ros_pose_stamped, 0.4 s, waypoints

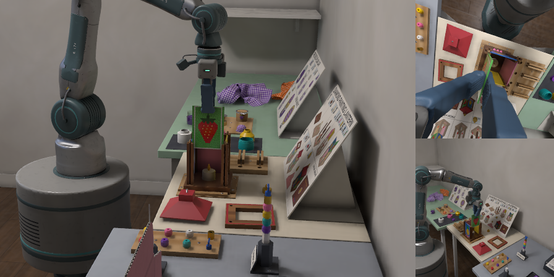R 179 -402 231, 0 0 -100, 78 62 0, 2. Base. Camera -904 -1454 637, 68 66 -30, 70 -71 1
pose: {position: {x: 0.1786, y: -0.4022, z: 0.2309}, orientation: {x: -0.433, y: -0.901, z: -0.001, w: 0.000}}
gripper: {position: 0.0017}
base: {forward: 0.0000, left: 0.0000, turn_left: 0.000}

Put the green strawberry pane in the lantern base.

pose: {position: {x: 0.1791, y: -0.4031, z: 0.1663}, orientation: {x: -0.433, y: -0.901, z: -0.001, w: 0.000}}
gripper: {position: 0.0000}
base: {forward: -0.0001, left: 0.0002, turn_left: 0.000}
